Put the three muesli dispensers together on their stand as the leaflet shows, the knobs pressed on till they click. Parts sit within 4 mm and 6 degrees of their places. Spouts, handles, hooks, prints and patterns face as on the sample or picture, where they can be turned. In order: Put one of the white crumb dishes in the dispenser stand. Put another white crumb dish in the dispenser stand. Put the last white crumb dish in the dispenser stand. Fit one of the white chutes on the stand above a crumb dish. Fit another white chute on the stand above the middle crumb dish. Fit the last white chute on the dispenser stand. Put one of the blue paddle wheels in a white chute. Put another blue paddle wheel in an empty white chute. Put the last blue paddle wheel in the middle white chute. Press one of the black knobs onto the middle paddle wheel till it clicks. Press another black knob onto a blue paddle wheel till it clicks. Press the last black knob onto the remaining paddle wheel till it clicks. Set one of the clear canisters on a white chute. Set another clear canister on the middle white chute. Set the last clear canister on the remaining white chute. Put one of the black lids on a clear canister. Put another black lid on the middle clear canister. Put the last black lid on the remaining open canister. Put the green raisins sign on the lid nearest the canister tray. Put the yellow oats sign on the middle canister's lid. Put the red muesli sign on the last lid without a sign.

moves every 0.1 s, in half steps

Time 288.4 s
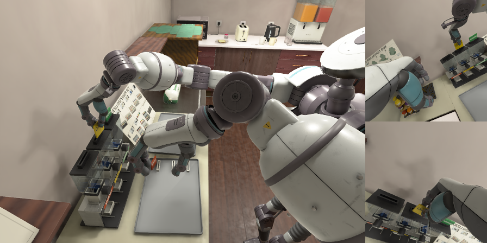C536 R421620403497600501402497517000t522547652i534565654m509566653e519607482 L489596330483599500599517498050t521477653i534407654m509407654e600587251

R502500499504496516500
R504498500505494524500
R504498500508492530500e510522538
R506504499508490534500
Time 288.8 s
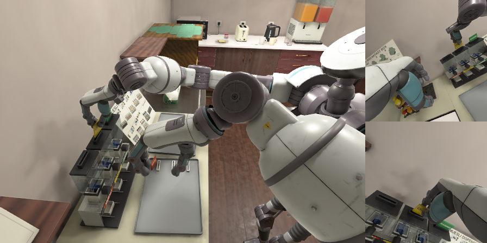C536 R421620403478597505403478511000t522547652i534565654m509566653e521610488 L489596330483599501599517498050t521477653i534407654m509407654e600587251

R506510499507490532500
R504514500506492526500
R502512499505494518500
R502506499503496510500
